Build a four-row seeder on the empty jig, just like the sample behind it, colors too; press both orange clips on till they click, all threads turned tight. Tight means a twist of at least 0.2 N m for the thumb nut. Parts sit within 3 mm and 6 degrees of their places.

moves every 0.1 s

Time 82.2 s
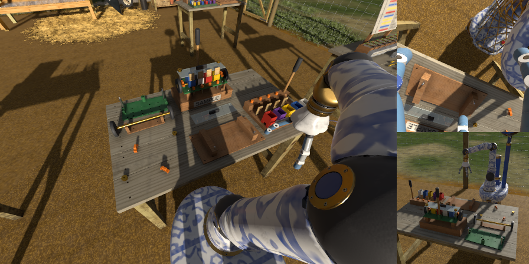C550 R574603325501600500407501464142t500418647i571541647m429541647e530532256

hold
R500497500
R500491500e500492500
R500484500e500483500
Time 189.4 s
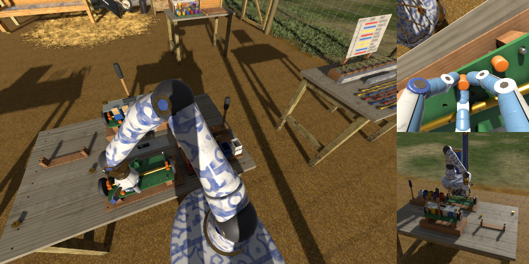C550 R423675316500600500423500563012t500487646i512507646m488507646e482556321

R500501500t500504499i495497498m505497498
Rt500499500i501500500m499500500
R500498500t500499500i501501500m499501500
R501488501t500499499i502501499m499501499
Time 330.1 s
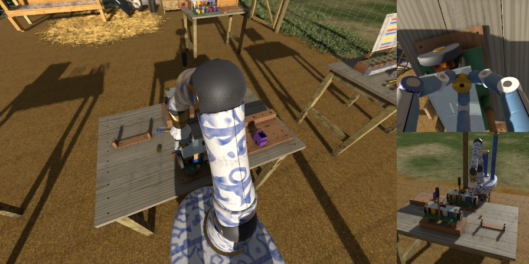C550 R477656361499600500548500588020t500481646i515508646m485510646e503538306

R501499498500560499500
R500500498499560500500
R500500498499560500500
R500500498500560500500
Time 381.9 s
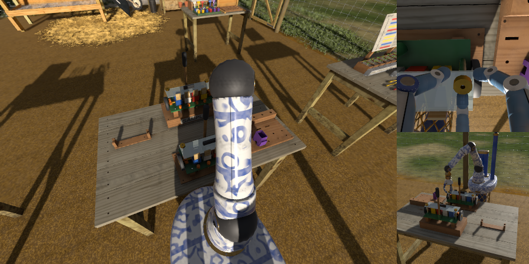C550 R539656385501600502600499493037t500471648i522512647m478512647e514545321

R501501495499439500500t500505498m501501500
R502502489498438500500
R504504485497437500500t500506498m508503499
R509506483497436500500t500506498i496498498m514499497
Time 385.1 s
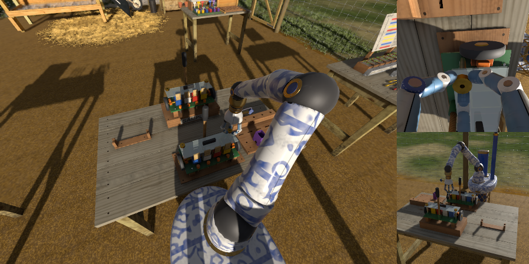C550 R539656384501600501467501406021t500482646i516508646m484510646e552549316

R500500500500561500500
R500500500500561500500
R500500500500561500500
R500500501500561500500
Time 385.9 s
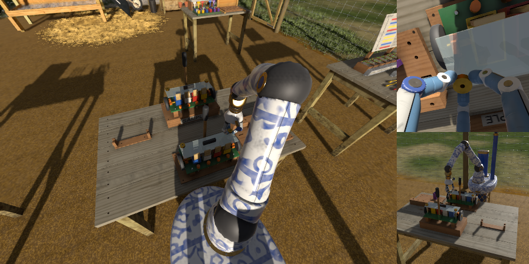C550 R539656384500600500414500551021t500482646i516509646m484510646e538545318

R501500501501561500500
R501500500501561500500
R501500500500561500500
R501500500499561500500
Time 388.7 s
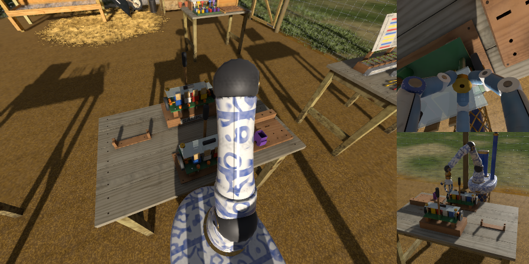C550 R539656384500600501578500438019t500482646i515509646m484509646e515545322

R499500499500524500500e497501501
R499500499499524500500
R499500499499524500500
R499500500500524500500
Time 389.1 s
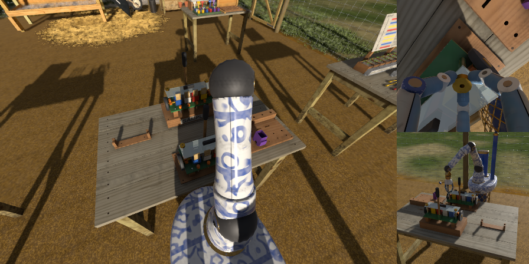C550 R539656384501600501552500415019t500482646i515508646m484510646e513546322

R499500500500524500500
R499500500500524501500
R499500500500523501500
R499500500500524500500
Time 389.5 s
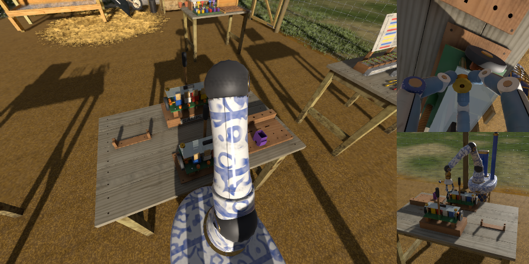C550 R539656384500600501520501402019t500482646i515508646m485510646e511546323

R499500500500524500500
R499500500500522500500m521482485
R499500500500514500500
R499500501500506500500
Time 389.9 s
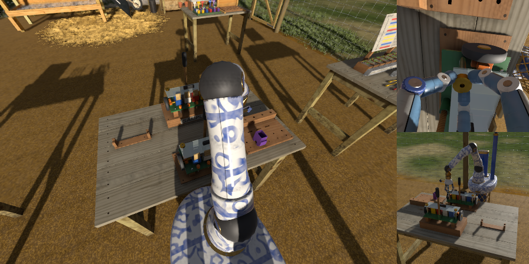C550 R539656384501600501495501400019t500482646i515508646m486510646e508547323

Ri474489484m519480485
hold
Rt500515493i480492489m515484490
Rt500505498i493497497m505494497
R500501500t500499500i501500500m500501500
Rt500499500i501500500m499501500
R500500501t500498500i501501500m498501500
Rt500498500i501501500m498501500
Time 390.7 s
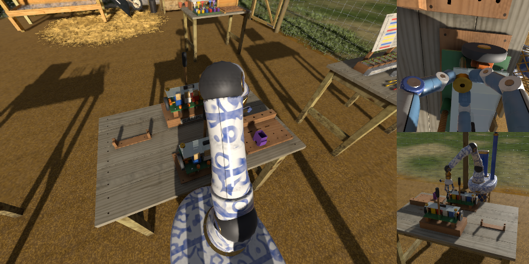C550 R539656384501600501494501400024t500480647i518509646m484512646e508547323

Rt500496500i504503500m495501500
Rt500496500i505504500m494501500
Rm494500501
R500500499500496500500i504504501
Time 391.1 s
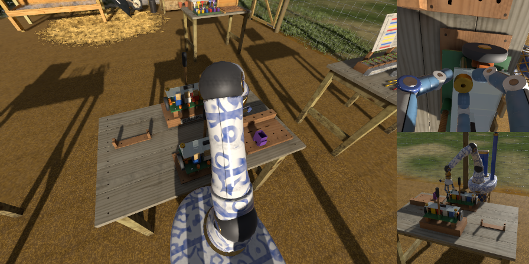C550 R539656384501600501494501400033t500476647i521512646m479513646e508547323

R500500499500477500500
R500500500500456500500i501501501
R501501500500444500500m498501500
R500501500500442500500
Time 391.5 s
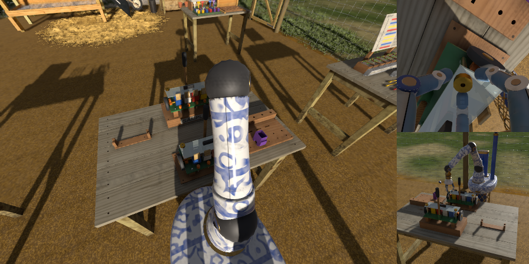C550 R539656384500600501546500411035t500475647i523514647m478511646e512546322

R500500500500443500500i499499500
R501500500500443500500m499502501
R501500500500443500500
R500500500501443500500t500503500i497498500m501501501
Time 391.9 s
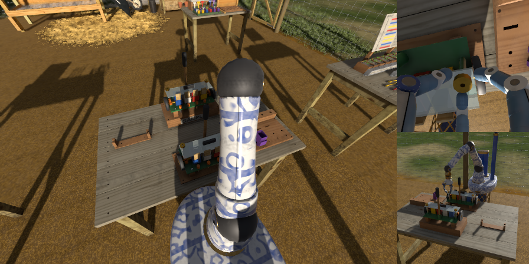C550 R539656384501600501596500474037t500473647i522513647m476512646e518545321

R500500498500442500500t500502499i495497499m504499500
R501501494499445500500i495497500m505498500
R502502489498464500500i495497500m503501500
Ri496498500m507505499
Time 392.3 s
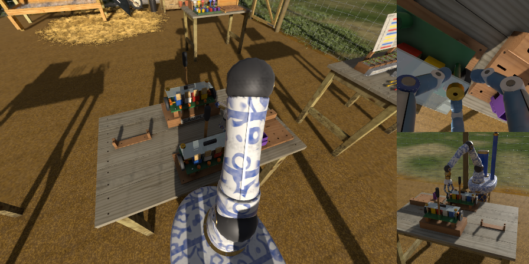C550 R538655387501600503592498540040t500474647i518510647m464508647e522544319

R506505485497494501500i495497499m509507499
Ri495497500m508508500
Rm507508500
Ri496498500m506508500
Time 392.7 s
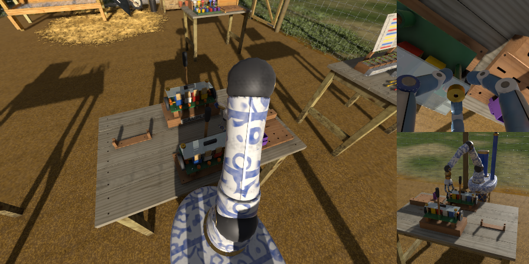C550 R538655387500600503591498542036t500475646i512507647m463510646e523544319

Ri495497500
Rt500496500i508505500m513502500
R506503488t500495501i515508500m514501501
R504501491t500495501m514499501
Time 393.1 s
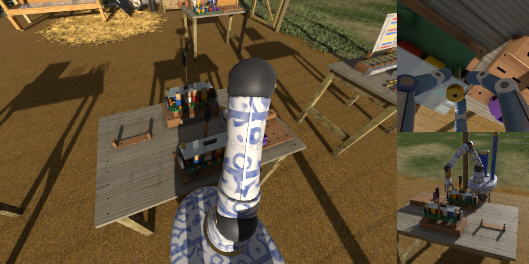C550 R538655387500600503591499542037t500473646i516509647m468514646e523544319

R503498492t500495500m514500500
R502495491m514500499
R502491490t500496500m514500499
R501488496t500501500m501500499
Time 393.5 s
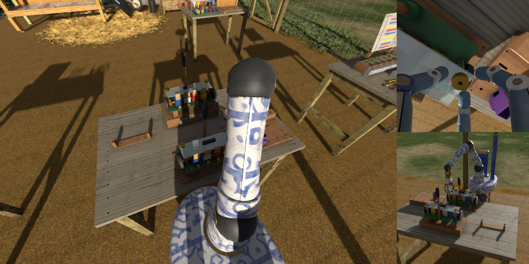C550 R538652386500600501590499544040t500469646i525514647m481514646e522544320

R502490498m495500500
R503490496m493500500
R502492496t500501500
R501495498
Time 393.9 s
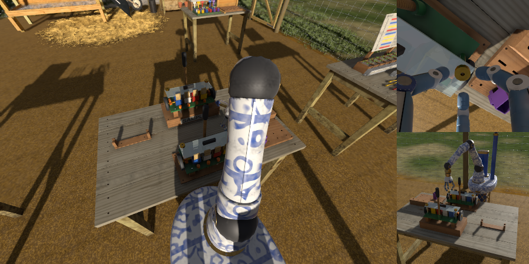C550 R539648384500600501589499545041t500470646i525514647m476514646e522542317

hold
hold
hold
hold
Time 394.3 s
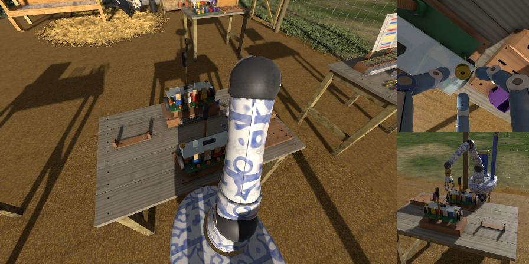C550 R539648384500600500589499545042t500471647i525514647m475514646e522542317

R499508500e504502503
R499515500t500503500i497499500m502499500
R500518501t500505500i495498500m504498500
R499515500
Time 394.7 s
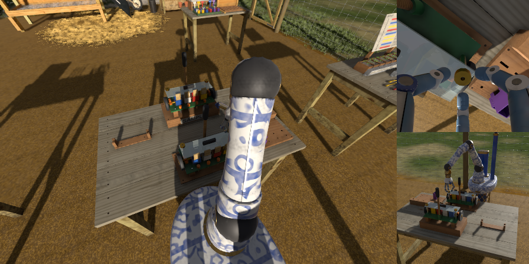C550 R539653384500600500589500545038t500473647i523513647m477514646e523543319

R499509500t500505500i495497500m504498500
Rt500505500i495497500m504497500
R500500500t500505500i495497500m504497500
Rt500505500i495497500m504497500
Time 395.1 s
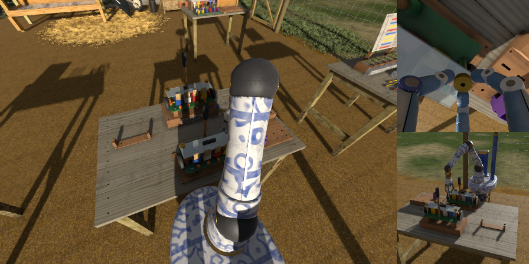C550 R539655384500600500589500545026t500479647i518510647m481511646e523544320

Rt500505500i495497500m504498500
Rt500501500i498499499m501500500
Rt500505498i492495496m507496497
Rt500510495i486492492m513492493
Rt500515492i480489488m519489489
R501500500t500519490i476486484m524487485
R502499500500501500500i475486483m524487484
